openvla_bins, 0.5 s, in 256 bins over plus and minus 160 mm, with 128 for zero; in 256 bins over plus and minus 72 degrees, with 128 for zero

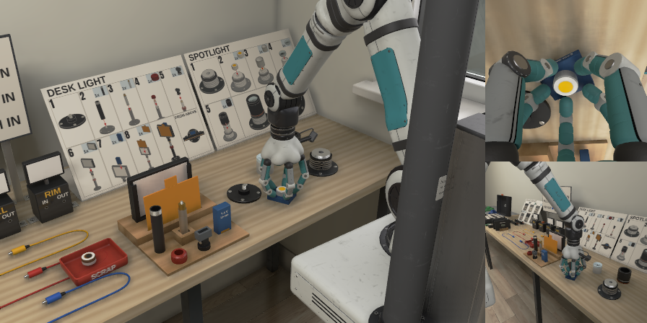R 100 68 1387, 2 88 47, -33 45 -83, 41, tips 0 -29 147, 27 -9 147, 17 23 147, -17 23 146, -27 -9 147. Base. Camera 753, -2 -88 -48

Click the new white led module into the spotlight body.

128 128 128 128 128 128 35 128 137 128 119 131 128 122 121 128 134 121 128 136 131 128 128 128 128
